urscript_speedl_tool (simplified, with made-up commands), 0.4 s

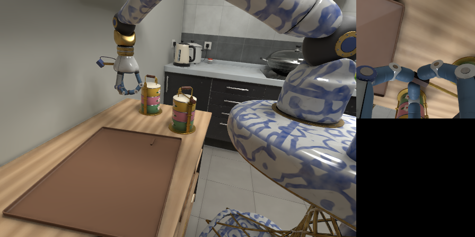R -184 232 704, 0 100 0, 36 0 93, 10, tips 0 -11 131, 13 4 131, -13 5 131. Camera 375, 3 42 91, 100 -8 0

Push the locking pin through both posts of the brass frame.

speedl(in_tool([0.000, 0.017, 0.000, 0.47, 0.00, 0.00]), a=5)
rq_move(254)
set_thumb([0.000, 0.000, 0.000])
set_index([0.000, 0.003, 0.000])
set_middle([0.000, 0.000, 0.000])
